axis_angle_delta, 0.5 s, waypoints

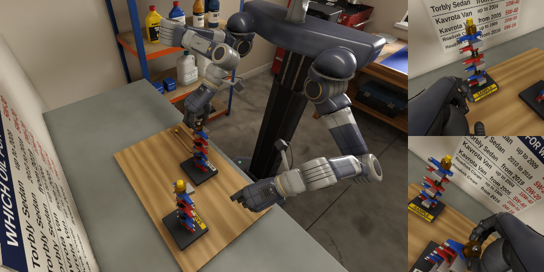R 459 8 289, 0 0 -100, 100 -4 0, 24, tips 14 27 124, 24 66 125, 6 66 125, -10 43 56, -22 42 51. L 470 262 187, -8 -46 -88, -98 18 0, 23, tips 16 -20 106, 17 -73 107, 6 -44 74, -10 -41 66, -21 -39 60. Base. Camera 792 462 808, -43 -55 -72, -79 61 1

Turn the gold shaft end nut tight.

right position: 0.1 0.0 0.1; rotation: -0.09 -0.01 -1.00 2.8; gripper: 1.1; thumb: 0.1 0.4 -0.1; index: -0.1 -0.3 -0.1; middle: 0.0 -0.2 -0.1; ring: 0.0 0.0 0.0; little: 0.0 0.0 0.0
left position: 0.1 0.0 0.0; gripper: 2.3; thumb: 0.0 0.0 0.1; index: 0.0 0.0 0.0; middle: 0.0 0.0 0.0; ring: 0.0 0.0 0.0; little: 0.0 0.0 0.0
base: 0.0 0.0 0.0
